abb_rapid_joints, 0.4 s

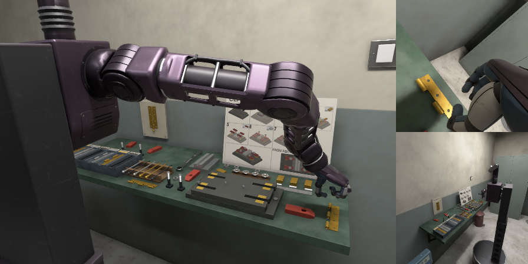R joints 39 85 -76 86 41 -55 109, 347 -589 62, 0 -1 -100, 19 -98 1, 11, tips 14 22 90, 14 56 90, 5 36 62, -9 34 55, -18 32 50. Torso joints 780. Base. Camera -365 -511 469, 87 40 -29, 40 -91 -5
MoveAbsJ [38.6,84.6,-76.4,85.6,41.1,-55.4,109.1], vmax, fine, tool0;
g_MoveTo 11.2;
Set_thumb [14.4,22.4,89.9];
Set_index [14.5,56.1,90.5];
Set_middle [5.4,36.4,61.9];
Set_ring [-8.6,33.5,55.1];
Set_little [-17.9,32.4,49.5];
Set_torso [779.9];
Set_base [0.0,0.0,0.0];

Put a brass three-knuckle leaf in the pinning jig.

MoveAbsJ [39.0,77.1,-74.9,78.0,42.8,-65.3,118.1], vmax, fine, tool0;
g_MoveTo 10.3;
Set_thumb [14.4,22.8,90.1];
Set_index [14.9,56.1,90.9];
Set_middle [5.4,36.4,62.5];
Set_ring [-8.5,34.6,54.5];
Set_little [-18.0,33.1,50.0];
